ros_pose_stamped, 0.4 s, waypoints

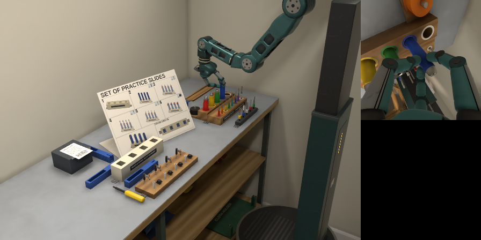R 476 -85 125, -41 -42 -81, -56 -58 59, 18, tips 0 -9 150, 18 11 152, -19 11 152. Base. Camera -463 1611 922, 51 -73 -46, -82 -57 -2
pose: {position: {x: 0.4764, y: -0.0854, z: 0.1245}, orientation: {x: 0.882, y: -0.356, z: -0.119, w: 0.286}}
gripper: {position: 0.0180}
thumb: {thumb_x: 0.0000, thumb_y: -0.0089, thumb_z: 0.1503}
index: {index_x: 0.0184, index_y: 0.0106, index_z: 0.1520}
middle: {middle_x: -0.0189, middle_y: 0.0109, middle_z: 0.1521}
base: {forward: 0.0000, left: 0.0000, turn_left: 0.000}

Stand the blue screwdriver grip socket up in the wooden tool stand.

pose: {position: {x: 0.4765, y: -0.0854, z: 0.1139}, orientation: {x: 0.882, y: -0.356, z: -0.119, w: 0.286}}
gripper: {position: 0.0035}
thumb: {thumb_x: 0.0000, thumb_y: -0.0005, thumb_z: 0.1460}
index: {index_x: 0.0024, index_y: 0.0007, index_z: 0.1431}
middle: {middle_x: -0.0030, middle_y: 0.0019, middle_z: 0.1433}
base: {forward: 0.0002, left: 0.0000, turn_left: 0.000}
